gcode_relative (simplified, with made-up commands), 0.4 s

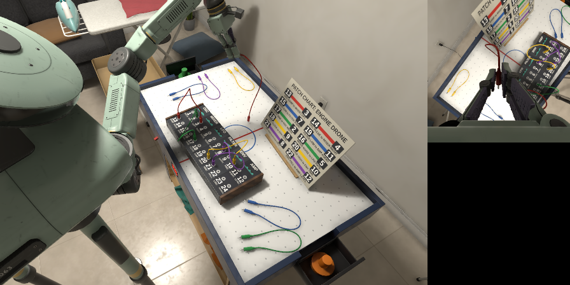R 804 51 1108, 15 -40 -90, -96 -26 -5, 11. Base. Camera 103 -459 1660, 47 41 -78, 66 -75 0

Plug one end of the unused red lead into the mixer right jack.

G91 G1 X-57.7 Y0.4 Z-80.4 A-7.8 B-1.8 C1.7 S7.6
